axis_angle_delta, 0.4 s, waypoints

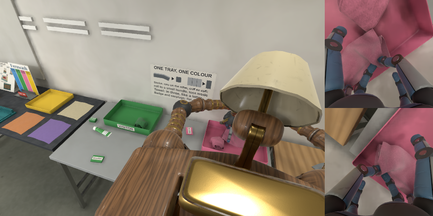R 869 -218 910, 25 0 -97, 0 100 0, 9, tips 0 -5 176, 115 0 177, 0 24 175, -78 0 179. L 868 -24 910, 25 0 -97, 0 100 0, 9, tips 0 9 177, 116 0 177, 2 -19 175, -77 0 179. Base. Camera -325 87 1908, 75 28 -60, 35 -94 -1

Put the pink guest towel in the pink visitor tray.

right position: 1.7 0.0 -1.6; rotation: 0.29 0.87 0.40 0.1; gripper: 0.0; thumb: 0.0 1.1 -0.7; index: 0.0 0.0 0.0; middle: 0.0 -1.5 -0.7; ring: 0.0 0.0 0.0
left position: 1.7 0.0 -1.5; rotation: 0.34 0.91 -0.24 0.3; gripper: 0.0; thumb: 0.0 -1.2 -0.8; index: 0.0 0.0 -0.1; middle: -0.2 1.4 -0.8; ring: 0.0 0.0 0.0
base: 0.0 0.0 0.0
